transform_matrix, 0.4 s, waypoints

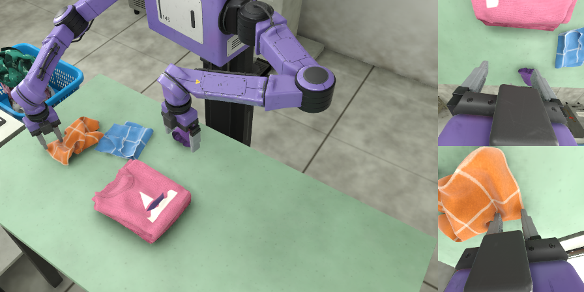R 583 -181 821, -1 0 -100, 98 -20 -1, 42. L 368 232 962, 0 0 -100, -2 -100 0, 94. Base. Camera 878 828 1835, -48 -43 -76, -66 75 0
right matrix: 0.203 0.979 -0.009 0.583 0.979 -0.203 -0.001 -0.181 -0.003 -0.009 -1.000 0.821; gripper: 0.042
left matrix: 1.000 -0.023 -0.003 0.368 -0.023 -1.000 0.000 0.232 -0.003 0.000 -1.000 0.962; gripper: 0.094
base: 0.000 0.000 0.000

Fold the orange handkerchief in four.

right matrix: 0.202 0.979 -0.008 0.583 0.979 -0.202 0.000 -0.180 -0.002 -0.007 -1.000 0.810; gripper: 0.041
left matrix: 1.000 -0.023 -0.003 0.368 -0.023 -1.000 0.000 0.232 -0.003 0.000 -1.000 0.963
